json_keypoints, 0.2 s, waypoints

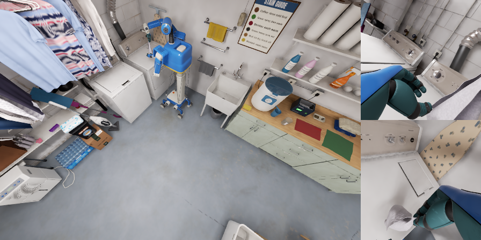R 614 -112 1223, -11 33 -94, 29 -89 -35, 0, tips 12 40 125, 18 48 125, 5 47 125. L 579 -24 1065, 77 -58 -25, -60 -80 0, 23, tips 15 -28 124, 21 -66 126, 4 -66 125. Base. Camera -995 1319 2350, 27 -40 -88, -82 -57 1
{"right": {"points": [627.2, -151.6, 1335.6, 611.1, -103.4, 1226.5, 616.9, -121.2, 1219.6], "thumb": [12.3, 40.5, 124.9], "index": [18.3, 47.8, 124.6], "middle": [5.0, 46.6, 124.8]}, "left": {"points": [485.9, 45.6, 1095.6, 565.5, -41.6, 1064.9, 591.6, -7.0, 1065.1], "thumb": [15.1, -27.7, 124.2], "index": [20.9, -66.0, 125.7], "middle": [4.5, -66.1, 125.0]}, "base": [0.0, 0.0, 0.000]}

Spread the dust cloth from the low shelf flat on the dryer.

{"right": {"points": [627.7, -152.1, 1335.4, 611.5, -103.9, 1226.2, 617.3, -121.7, 1219.3], "thumb": [17.4, 63.7, 116.4], "index": [19.5, 34.5, 118.9], "middle": [5.1, 41.9, 122.2]}, "left": {"points": [503.9, 33.8, 1092.9, 583.4, -53.4, 1062.1, 609.7, -18.6, 1062.3], "thumb": [15.3, -27.4, 124.1], "index": [20.9, -65.2, 124.9], "middle": [4.4, -66.4, 125.2]}, "base": [-0.1, -0.1, 0.000]}
